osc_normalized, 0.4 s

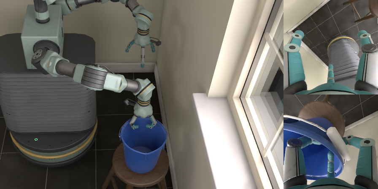R 502 -414 622, 0 -10 -99, 88 48 -5, 42, tips 0 -30 134, 24 14 132, -24 14 131. L 519 -53 770, 0 0 -100, 0 -100 0, 142, tips 0 82 147, 71 -41 147, -71 -41 147. Camera 300 -1585 2074, 11 69 -72, 99 -9 7

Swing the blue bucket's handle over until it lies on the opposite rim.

[-0.001, -0.014, 0.239, 0.000, 0.000, 0.000, 0.35, 0.000, 0.000, 0.000, 0.000, 0.000, 0.000, 0.000, 0.000, 0.000, 0.000, 0.000, 0.000, 0.000, 0.000, 0.000, -1.00, 0.000, 0.000, 0.000, 0.000, 0.000, 0.000, 0.000, 0.000, 0.000]
